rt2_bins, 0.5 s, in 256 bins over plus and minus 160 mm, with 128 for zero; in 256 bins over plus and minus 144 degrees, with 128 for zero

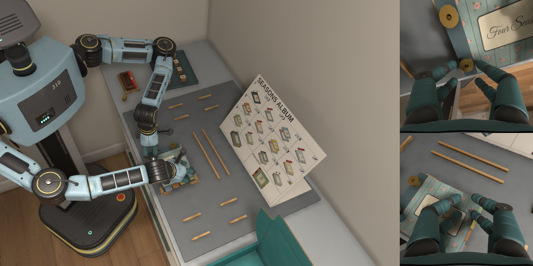R 547 157 73, 6 64 -77, 100 -9 0, 17, tips 19 -16 131, 19 17 131, -19 16 131, -19 -16 131. L 383 161 64, 0 0 -100, 62 -78 0, 33, tips 19 25 131, 19 -25 131, -19 -24 131, -19 24 131. Base. Camera 903 -374 1132, -30 53 -79, 84 54 4

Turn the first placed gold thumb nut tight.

0 128 128 128 128 128 128 216 128 128 128 128 128 128 128 128 128 128 128 128 143 125 128 128 128 184 178 128 128 128 128 128 128 128 128 128 128 128 128 128 128 128
